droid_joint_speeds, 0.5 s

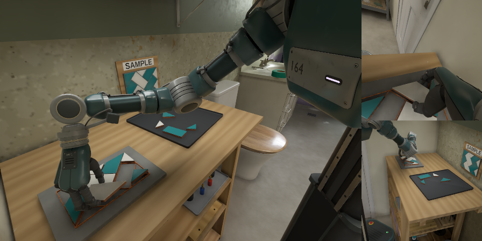R joints 43 17 -43 74 65 -89 -57, 527 -24 49, -10 -19 -98, -8 98 -18, 44, tips 15 16 124, 24 76 125, 6 76 125, -10 43 56, -22 42 51. Torso joints 812. Base. Camera 294 263 424, 3 -87 -49, -100 -2 -1

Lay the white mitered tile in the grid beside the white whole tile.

[-0.01, -0.01, -0.01, -0.05, -0.01, 0.04, -0.04, 0.69, 0.000, 0.000, 0.000, 0.000, 0.000, 0.000, 0.000, 0.000, 0.000, 0.000, 0.000, 0.000, 0.000, 0.000, 0.000, 0.000, 0.000, 0.000, 0.000]
